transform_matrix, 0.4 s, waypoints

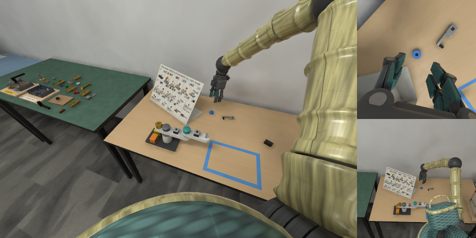R 788 -477 148, 1 1 -100, -100 2 -1, 58. Base. Head -16 45. Camera 129 -24 696, 68 -19 -71, -27 -96 0
matrix: -0.021 -1.000 0.008 0.788 -1.000 0.021 0.006 -0.477 -0.006 -0.008 -1.000 0.148; gripper: 0.058
base: 0.000 0.000 0.000
head: -0.278 0.786

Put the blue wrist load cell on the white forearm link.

matrix: 0.007 -1.000 0.012 0.788 -1.000 -0.007 0.004 -0.476 -0.004 -0.012 -1.000 0.025
head: -0.276 0.786
